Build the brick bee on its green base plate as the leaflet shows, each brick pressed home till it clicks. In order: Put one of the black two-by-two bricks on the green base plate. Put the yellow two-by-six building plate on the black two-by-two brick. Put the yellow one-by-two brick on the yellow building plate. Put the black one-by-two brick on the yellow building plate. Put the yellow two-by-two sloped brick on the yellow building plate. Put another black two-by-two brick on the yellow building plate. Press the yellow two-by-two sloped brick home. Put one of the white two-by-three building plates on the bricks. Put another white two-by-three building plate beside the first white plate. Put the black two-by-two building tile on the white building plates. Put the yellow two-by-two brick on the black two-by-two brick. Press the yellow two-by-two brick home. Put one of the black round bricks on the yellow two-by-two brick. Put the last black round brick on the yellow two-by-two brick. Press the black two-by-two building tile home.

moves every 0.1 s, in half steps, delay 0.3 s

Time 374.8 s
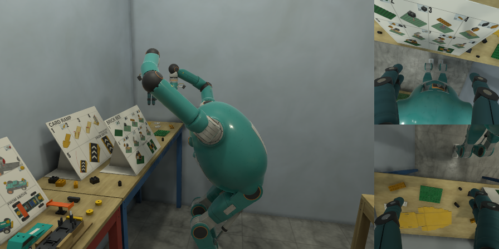C515 R478586709500600500499500400126t500425646i512574647m488574647e536563742 L457564608500600500503500600126t500575645i512426647m488426647e465532538

hold
R500496500 L500496500
R502486499e502486499 L502486499e489500505
R502472499e504470499 L504470501e484494509
R500458500501500502500e504460499 L502458501501500502500e488482510
R500448500e498460499 L502448499e493474512
R502448499e498458499 L502448499e497470511
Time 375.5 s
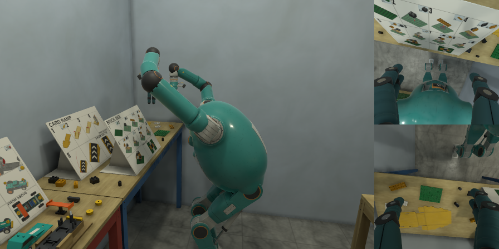C515 R479584709500600500499500400126t500425646i512574647m488574647e536562742 L458561608500600500503500600126t500575645i512426647m488426647e464532538

R502452499e504454499 L502452499e500466508
R502456501501500502500e504456499 L500456500e504464505
R501460502e502462501 L502458499501500502500e505462503
R500456500e502458499 L502456501e507460504
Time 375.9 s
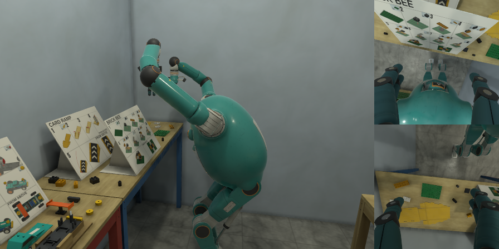C515 R479573709499600500499500400126t500425646i512574647m488574647e536553742 L458550608499600500503500600126t500575645i512426647m488426647e463527541

R502458499e502458499 L502458499e509460504
R502460499498500501500e502460501 L502460499e509462504
R500458500e502460501 L502458499e511460503
R500458500e502458499 L500458500e515458502
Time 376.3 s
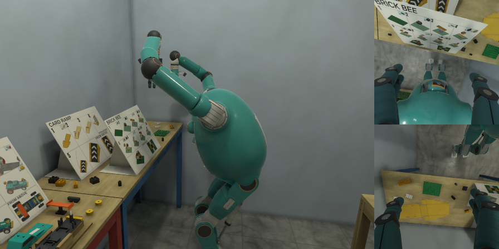C515 R479563709498600500499500400126t500425646i512574647m488574647e537544742 L459541608499600500503500600126t500575645i512426647m488426647e464519541

R500462500e502460499 L500462500e516460504
R500464500e503458497 L498464501e516464504
R498472501499500498500e507456496 L496470499e518468503
R494486500e509456495 L492486500499500498500e515476502
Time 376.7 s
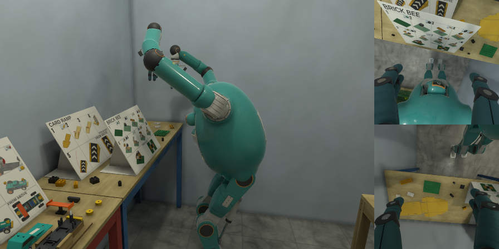C515 R479554709498600500499500400126t500425646i512574647m488574647e537535742 L459532608499600500503500600126t500575645i512426647m488426647e467510542

R492500500499500496500e505472496 L492502500499500496500e508490500
L494506500
hold
hold
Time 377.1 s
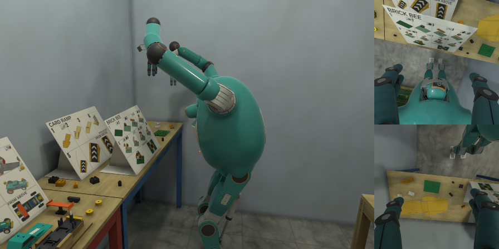C515 R479549709499600500499500400126t500425646i512574647m488574647e539526741 L458526608500600500503500600126t500575645i512426647m488426647e470503542

hold
hold
B500501493
B501502482
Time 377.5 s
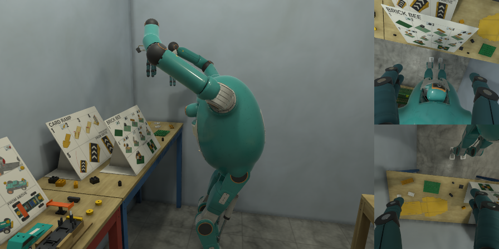C515 R478550709501600499499499400126t500425646i512574647m488574647e539524741 L457528608501600500503500600126t500575645i512426647m488426647e470504542

B502503469
B503504457
B504505446
B505506437
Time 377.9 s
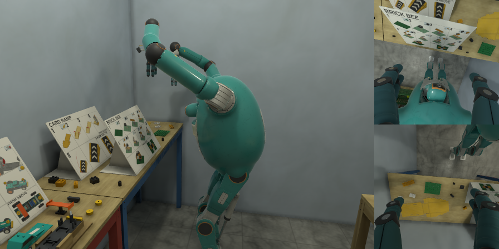C515 R482550711501600499495499400126t500425646i512574647m488574647e542524741 L457528610501600500507500600126t500575645i512426647m488426647e469504544

B506507430
B506508426
B506508423
B506508423
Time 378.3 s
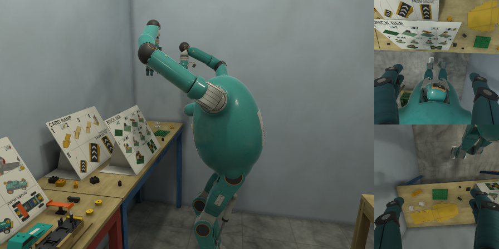C515 R498550719500600499479499402126t500425646i512574647m488574647e561524738 L457527623500600500523500597126t500575645i512426647m488426647e459503555

B505507425
B505507429
B505506435
B504505444
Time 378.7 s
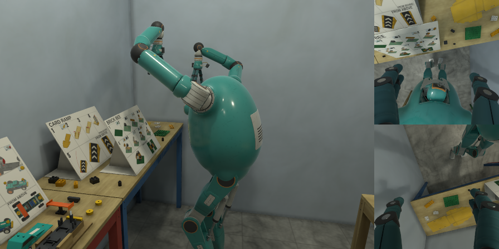C515 R523550724500600499457499410126t500425646i512574647m488574647e588524729 L461527641500600500545500589126t500575645i512426647m488426647e447503573

B503504455
B502504466
B502503478
hold
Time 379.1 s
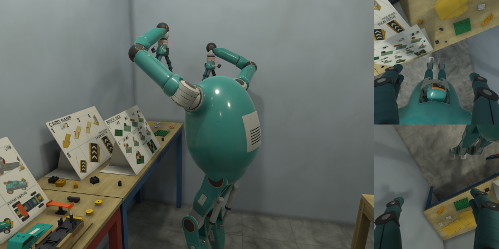C515 R543550725500600499441499419126t500425646i512574647m488574647e609524717 L467527654500600500560500580126t500575645i512426647m488426647e440503592

hold
hold
hold
hold
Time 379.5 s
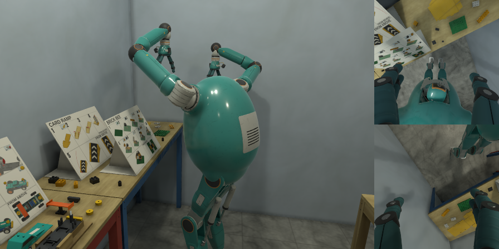C515 R549550724500600499437499422126t500425646i512574647m488574647e616524711 L469527657500600500565500576126t500575645i512426647m488426647e439503598

hold
hold
L490506486500490500500t500496500i500504500m500504500e491494479
L482514467500478500500t500488500i500512500m500512500e481488452
L468524445500464500500t500488500i500512500m500512500e475476418
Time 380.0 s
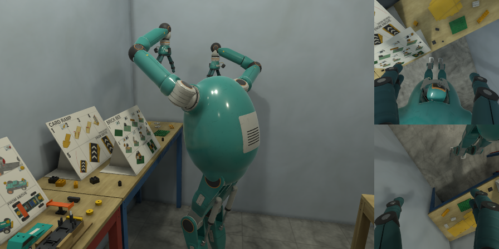C515 R549550724500600499437499422126t500425646i512574647m488574647e616524711 L469527657500600500564500576126t500575645i512426647m488426647e439503598

L456534427500452500500t500490500i500511500m500511500e474472393
L449540414501444498500t500493500i500511500m500511500e468488386
L446538410501440498500t500494500i500511500m500511500e468508386
L445544409498438499500t500494500i500511500m500511500e472518391
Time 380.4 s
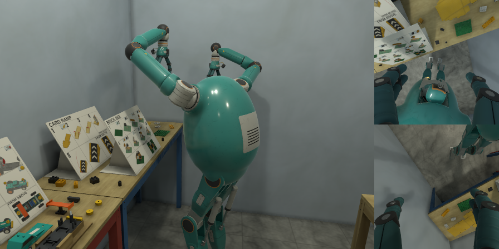C515 R549550724500600499437499422126t500425646i512574647m488574647e616524711 L465530651500600500552500585112t500565646i512436647m488436647e436500588

L446544410498438499500t500494500i500511500m500511500
L446540410500438500500t500493500i500511500m500511500
L445540409500438500500t500492500i500511500m500511500
L446540407498438499500t500491500i500512500m500512500
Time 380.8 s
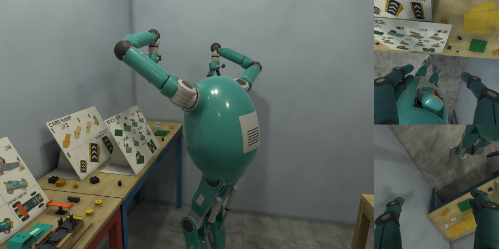C515 R549550724500600499437499422126t500425646i512574647m488574647e616524711 L454539632500600500511500599092t500557646i512448647m488448647e429501564

L449538407498438499500t500491500i500505500m500505500
L450536405497436500500t500491500i500505500m500505500
L452534402499436502500t500492500i500503500m500503500
L455532399499436502500i500501500m500501500
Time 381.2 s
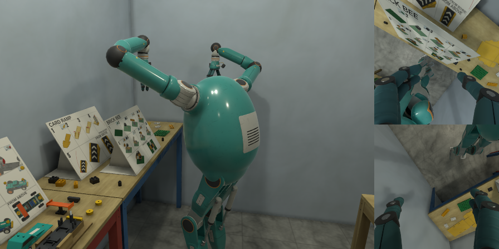C515 R549550724500600499437499422126t500425646i512574647m488574647e616524711 L442548613501600501465500594071t500549646i512461647m488461647e427508541

L457528398500436500500t500493499i500508499m500508499
L459526399498436499500t500497500i500502500m500502500
L459522396497436500500t500494499i500505499m500505499
L462520394497436500500t500498500i500498500m500498500
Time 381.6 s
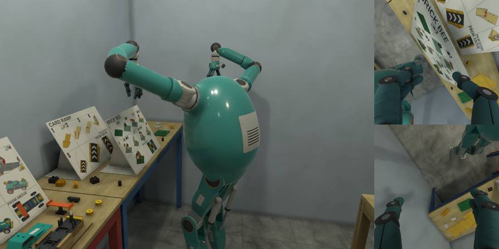C515 R549550724500600499437499422126t500425646i512574647m488574647e616524711 L432556592500600501426500567057t500539646i512465647m488465647e433517519

L466518392500436500500
L466516392500436500500e561540443
L468514391497434500500
L466514392497434500500e562518458
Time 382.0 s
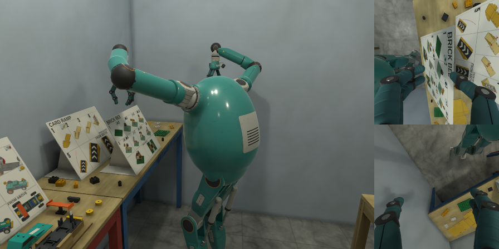C515 R549550724500600499437499422126t500425646i512574647m488574647e616524711 L423561569500600500403500525047t500534645i512470646m488470646e444525501

L465516394500436500500e569494466
L461522396500438500500e561486477
L456528400498438499500e542490486
L448536411498440499500e522496494
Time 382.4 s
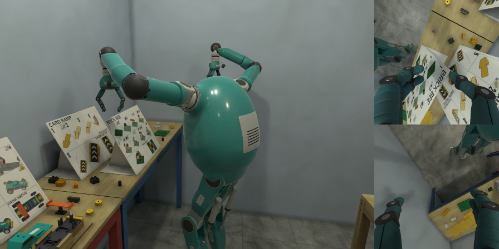C515 R549550724500600499437499422126t500425646i512574647m488574647e616525711 L415564546500600500403500476049t500534645i512467646m488467646e458532490

L441548421500442500500e504496498
L435560433500448500500e487498505
L431564445501456498500
L426574462501462498500
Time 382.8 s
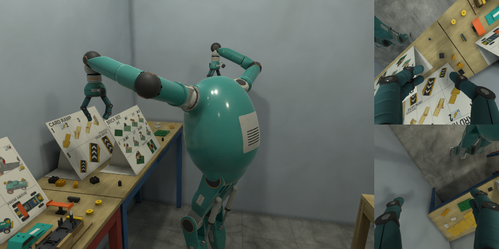C515 R549550724500600499437499422126t500425646i512574647m488574647e616524711 L406570525501600501424502435050t500534645i512467646m488467646e467530486

L424576475503468500500
L423580487504474501500
L425580495504478501500
L425580498504480501500
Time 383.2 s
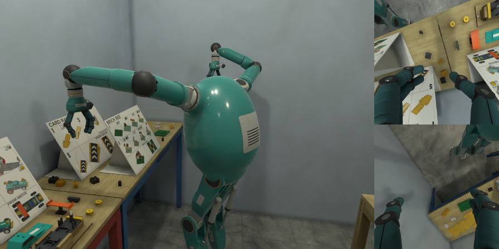C515 R549550724500600499437499422126t500425646i512574647m488574647e616524711 L391584513503600503450504413050t500534645i512467646m488467646e462529489

L425582498506480499500
L422582498506480499500
L423578501504482501500
L433574511504484501500
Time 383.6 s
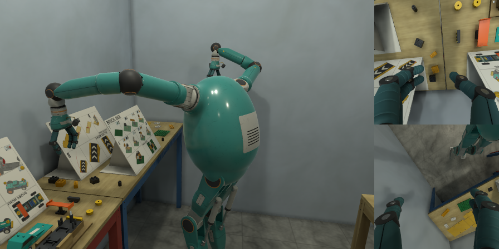C515 R549550724500600499437499422126t500425646i512574647m488574647e616524711 L376601510503600507467508406050t500534645i512467646m488467646e447529497

L443568521506488502500
L457558533506494502500
L470546538506498502500
L480532535504498501500
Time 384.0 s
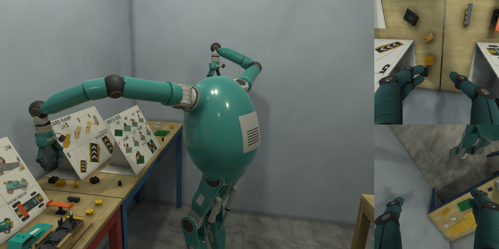C515 R549550724500600499437499422126t500425646i512574647m488574647e616524711 L359619511503599512483513402050t500534645i512467646m488467646e426540517

L487522525504500501500
L493514517
hold
L499502504
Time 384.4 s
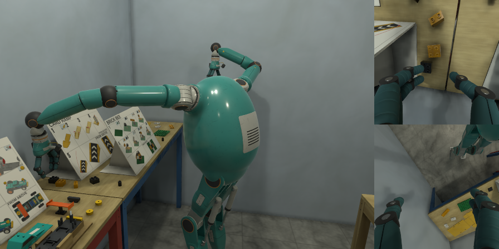C515 R549550724500600499437499422126t500425646i512574647m488574647e616524711 L354628517503599516485516402050t500534645i512467646m488467646e422547523

L499500502
hold
L500500500
hold
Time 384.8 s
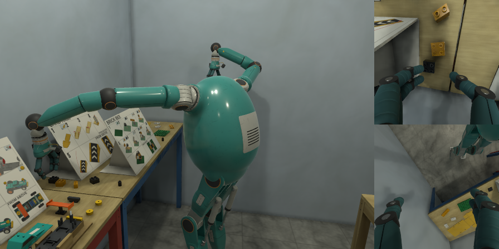C515 R549550724500600499437499422126t500425646i512574647m488574647e616524711 L353630519503598517485517403050t500534645i512467646m488467646e421549524

hold
L500508507
L501518516500502500500
L503528524498504499500
L501530526497504500500
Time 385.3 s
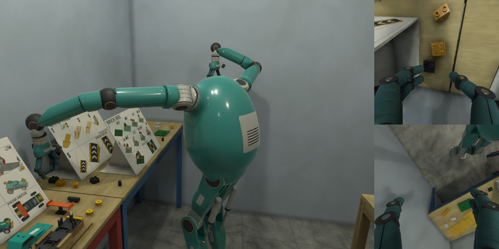C515 R549550724500600499437499422126t500425646i512574647m488574647e616524711 L353630520502598517485517403050t500534645i512467646m488467646e421549524

L502530518494502501500
L500526510494502501500
L501524506493502500500
L500520503492500501500
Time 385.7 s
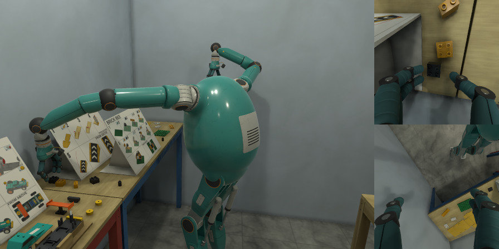C515 R549550724500600499437499422126t500425646i512574647m488574647e616524711 L353636524503599516482516403050t500534645i512467646m488467646e420550526

L500512500493500503500
L497502493493500503500t500496500i500504500m500504500
L498500489492498501500t500495500i500505500m500505500
L496498485492500501500t500495500e497494508
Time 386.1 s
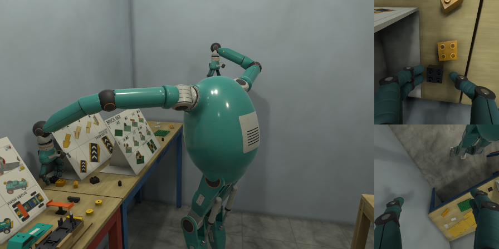C515 R549550724500600499437499422126t500425646i512574647m488574647e616524711 L353640525502599510482510402050t500534645i512467646m488467646e420551527

L496498482492500501500
L497498483492500501500t500490498i500507499m500507499
L498500486493500503500t500496499i500503499m500503499
L498500489494500501500t500501500i500501500m500501500
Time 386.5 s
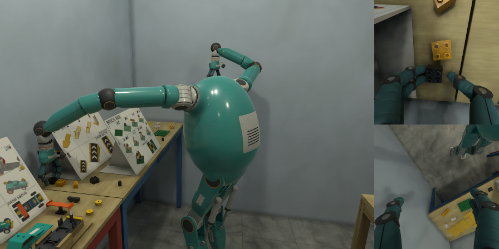C515 R549550724500600499437499422126t500425646i512574647m488574647e616524711 L352640523501600505482505402041t500529646i512472647m488472647e419550528

Li500498501m500498501
hold
hold
Lt500496500i500505500m500505500
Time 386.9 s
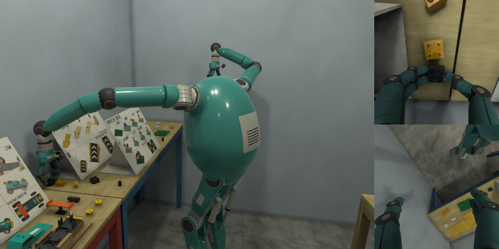C515 R549550724500600499437499422126t500425646i512574647m488574647e616524711 L352640520500600500482500402034t500526645i512475646m488475646e419549528

hold
Lt500496500i500506500m500506500
Lt500496500i500505500m500505500
Lt500496499i500504499m500504499
Lt500485495i500511496m500511496
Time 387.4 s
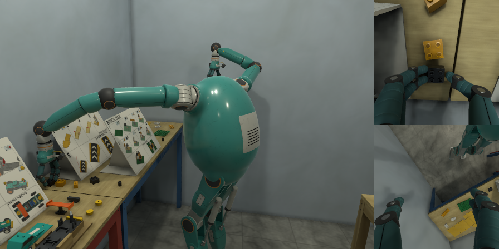C515 R549550724500600499437499422126t500425646i512574647m488574647e616524711 L352640520500600500482500402032t500525645i512476647m488476647e419550528

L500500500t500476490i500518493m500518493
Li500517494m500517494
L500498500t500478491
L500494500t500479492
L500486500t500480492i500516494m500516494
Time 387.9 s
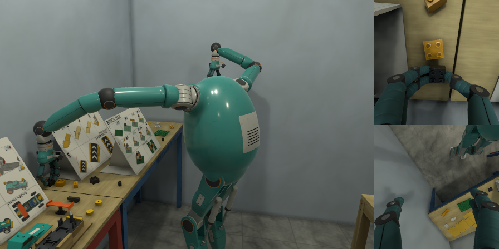C515 R549550724500600499437499422126t500425646i512574647m488574647e616524711 L352640520500600500482500402026t500523645i512480646m488480646e419550528

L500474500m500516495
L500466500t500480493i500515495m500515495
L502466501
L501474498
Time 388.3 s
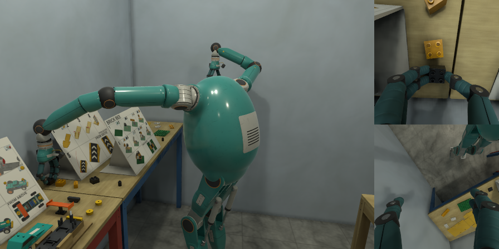C515 R549550724500600499437499422126t500425646i512574647m488574647e616524711 L352638520500600500482500402026t500523645i512480646m488480646e419548528

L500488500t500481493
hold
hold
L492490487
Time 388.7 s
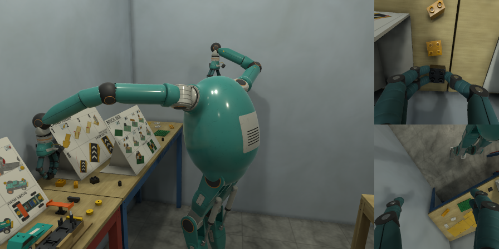C515 R549550724500600499437499422126t500425646i512574647m488574647e616524711 L352632520500600500482500402026t500523645i512480646m488480646e421544526

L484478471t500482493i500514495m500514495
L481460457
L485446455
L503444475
